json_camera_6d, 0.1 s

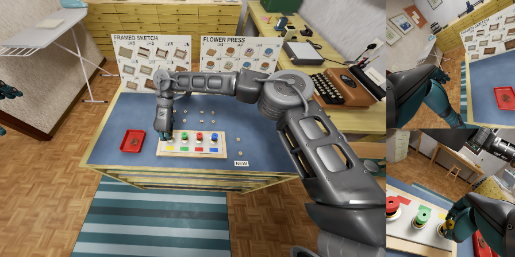R -103 24 563, 1 53 85, -25 82 -52, 19, tips 16 29 124, 24 62 125, 6 64 125, -10 43 56. L -412 -41 283, 0 53 85, 41 77 -49, 96, tips 15 12 123, 21 -106 124, 4 -106 125, -13 -107 122. Base. Head -24 58. Camera 1430, 0 -53 -85
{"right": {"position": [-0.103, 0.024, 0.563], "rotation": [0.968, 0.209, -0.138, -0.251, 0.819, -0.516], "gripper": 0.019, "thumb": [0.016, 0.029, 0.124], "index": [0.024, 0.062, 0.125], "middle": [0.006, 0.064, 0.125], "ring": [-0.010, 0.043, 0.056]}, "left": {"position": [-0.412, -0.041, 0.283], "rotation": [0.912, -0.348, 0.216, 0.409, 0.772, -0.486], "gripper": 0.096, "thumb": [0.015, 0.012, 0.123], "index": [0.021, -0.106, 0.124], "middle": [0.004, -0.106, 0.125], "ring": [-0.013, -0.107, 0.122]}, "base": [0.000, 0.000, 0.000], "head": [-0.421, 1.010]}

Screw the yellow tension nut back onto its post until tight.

{"right": {"position": [-0.104, 0.024, 0.562], "rotation": [0.737, 0.570, -0.363, -0.676, 0.627, -0.389], "gripper": 0.004, "thumb": [0.018, 0.050, 0.118], "index": [0.022, 0.051, 0.122], "middle": [0.006, 0.053, 0.121], "ring": [-0.010, 0.042, 0.057]}, "left": {"position": [-0.412, -0.041, 0.283], "rotation": [0.912, -0.347, 0.217, 0.409, 0.772, -0.486], "gripper": 0.096, "thumb": [0.015, 0.012, 0.123], "index": [0.021, -0.106, 0.124], "middle": [0.004, -0.106, 0.125], "ring": [-0.013, -0.107, 0.122]}, "base": [0.000, 0.000, 0.000], "head": [-0.421, 1.010]}
